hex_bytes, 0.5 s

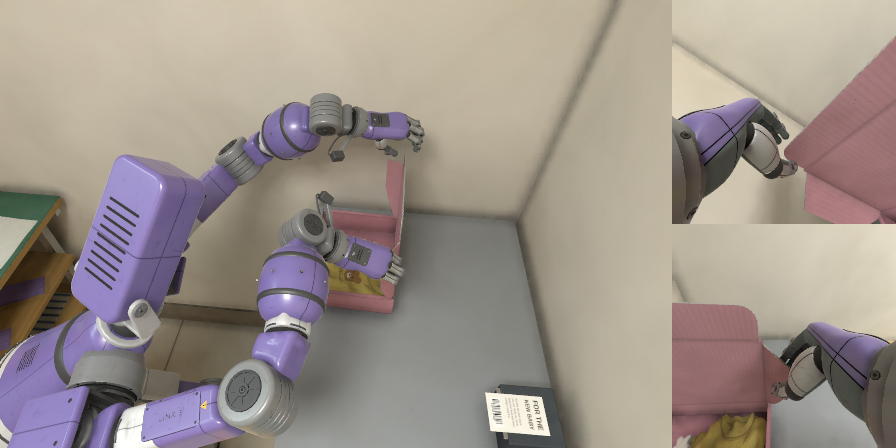R 105 766 583, 32 85 41, 88 -11 -45, 32, tips 15 23 125, 21 70 126, 4 70 125, -13 71 122. L 165 669 839, 45 83 34, -89 44 9, 37, tips 15 -21 124, 21 -73 126, 4 -73 126, -12 -73 122. Base. Camera 1002, 1 74 67, 100 -1 0

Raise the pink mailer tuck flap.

80080080080F8037E8AB88008008008008008008008008008008008008A08258188377BD7F79F3800800800800800800800800800800800800800800800
